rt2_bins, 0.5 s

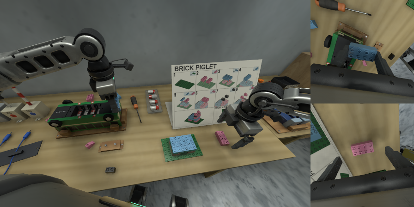R 393 -237 63, 0 0 -100, -97 -26 0, 110. L 361 233 172, 0 1 -100, -84 -54 -1, 63. Base. Head 12 46. Camera 118 17 466, 67 15 -72, 21 -98 0

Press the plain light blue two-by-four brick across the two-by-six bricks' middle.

0 128 128 128 128 128 128 1 114 36 130 128 128 115 133 128 128 128 128 128
